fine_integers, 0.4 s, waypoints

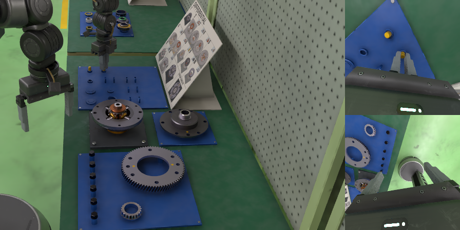R 420 -360 312, 0 0 -100, -73 -69 0, 110. L 433 471 27, 0 0 -100, 55 83 0, 11. Base. Camera 707 -1318 987, 2 83 -55, 100 3 9
41999,-35986,31163,-28862,12399,-33,11000,43254,47132,2727,9095,30065,-66,1146,0,0,0

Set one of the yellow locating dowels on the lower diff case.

42001,-35989,31161,-28860,12398,-31,11000,43196,47063,4462,9077,30079,-37,759,14,0,0
